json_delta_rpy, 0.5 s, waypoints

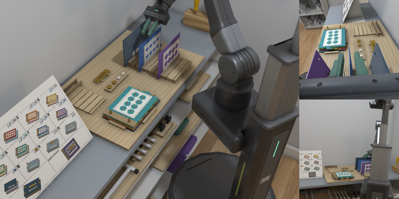R 492 164 1001, -44 78 -44, 87 49 0, 22. Base. Camera -764 841 1961, 63 -35 -69, -49 -87 -1

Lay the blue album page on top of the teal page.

{"arm": {"position": {"x": -0.5, "y": 0.8, "z": -40.1}, "rotation": {"roll": -0.1, "pitch": -0.1, "yaw": 0.0}}, "base": {"forward": 0.0, "left": 0.1, "turn_left": 0.0}}
